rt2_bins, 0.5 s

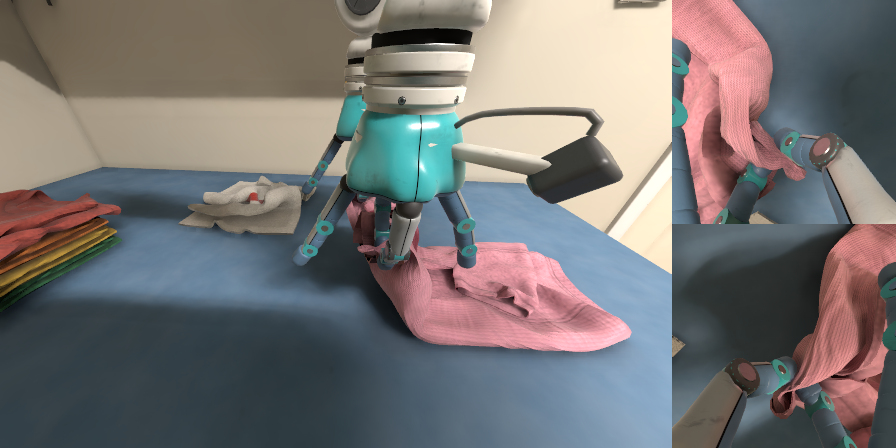R 485 -19 117, -3 1 -100, -100 -3 3, 0, tips 0 3 120, 76 0 122, 0 16 121, -83 0 119. L 332 -34 115, 3 0 -100, -100 -4 -3, 0, tips 0 1 123, 76 0 122, 0 -13 122, -80 0 120. Base. Head 3 32. Camera 167 4 253, 85 4 -52, 5 -100 0

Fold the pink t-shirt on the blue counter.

0 128 127 129 128 127 128 255 128 128 128 128 128 128 128 128 128 128 128 128 127 127 128 128 128 128 254 128 128 128 128 128 128 128 128 128 128 128 128 134 133 100 128 128
